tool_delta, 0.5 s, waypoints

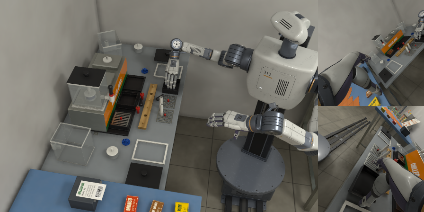R 104 1460 1587, 0 100 0, -18 0 -98, 96, tips 15 -23 117, 21 116 120, 4 117 119, -13 118 116, -28 114 95. L 261 1069 885, -31 93 18, 81 36 -46, 96, tips 15 12 123, 21 -106 124, 4 -106 125, -13 -107 122, -28 -104 102. Base. Camera 1527, 0 73 68, 100 -1 0

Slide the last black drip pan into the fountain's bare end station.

R499500542500501499500t500500500i500504497m500500500r500499500 L500500500 B500500500
